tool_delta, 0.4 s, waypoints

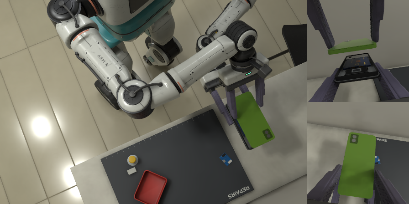R 276 1032 250, 23 83 -50, -91 0 -42, 75. L 280 1107 242, 41 1 -91, -91 0 -41, 76. Camera 1218, 0 97 25, 100 0 0

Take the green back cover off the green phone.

R487638543500500500485 L500500500500500500484
